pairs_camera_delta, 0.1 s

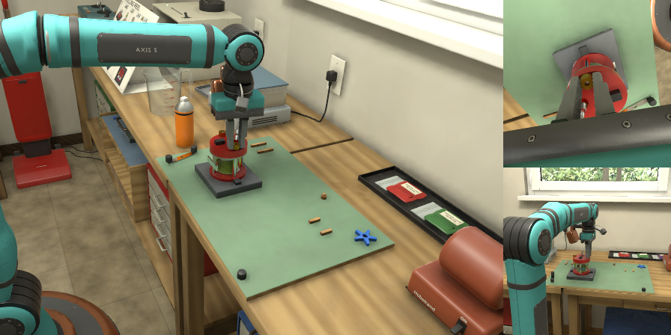R -37 -58 1026, -6 85 52, -94 13 -32, 16. Camera 621, 6 -85 -52

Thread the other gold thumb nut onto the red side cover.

position x=+0 y=+1 z=+0 rotation rx=-1.9 ry=+27.3 rz=+16.7 grip=-16
